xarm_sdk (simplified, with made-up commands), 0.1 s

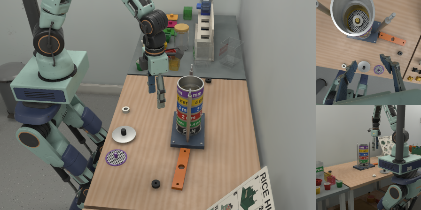R 433 -101 220, 0 0 -100, 46 -89 0, 84. Base. Camera 568 -1011 934, -11 76 -64, 99 12 -2
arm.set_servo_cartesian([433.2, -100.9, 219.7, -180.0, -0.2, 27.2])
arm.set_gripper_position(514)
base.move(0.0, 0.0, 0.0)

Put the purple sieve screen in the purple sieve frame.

arm.set_servo_cartesian([401.2, -126.4, 184.2, -179.9, 0.1, 19.2])
arm.set_gripper_position(310)
base.move(0.0, -0.1, 0.0)
